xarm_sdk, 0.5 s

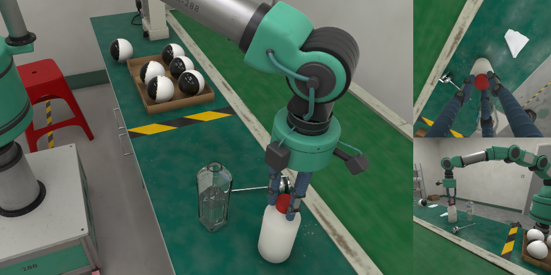R 788 674 167, -1 0 -100, 98 -22 -1, 36. Camera 1111 380 689, -70 28 -66, 36 93 1
arm.set_servo_cartesian([787.8, 674.3, 167.2, -179.5, -0.1, 77.4])
arm.set_gripper_position(237)

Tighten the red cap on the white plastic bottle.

arm.set_servo_cartesian([786.3, 671.7, 148.7, -179.8, 0.6, 67.2])
arm.set_gripper_position(1)
